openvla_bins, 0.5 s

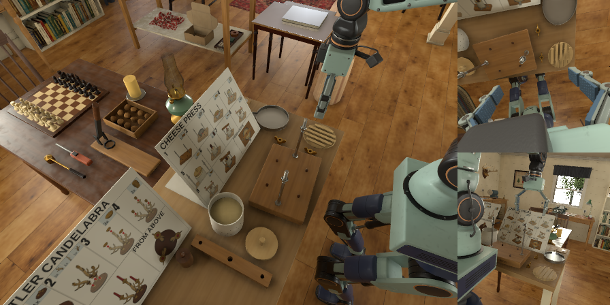R 280 -154 757, 3 59 80, 39 -75 53, 138. Base. Camera 833, -3 -59 -80

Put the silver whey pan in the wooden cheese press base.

123 101 174 129 152 160 176 128 128 128
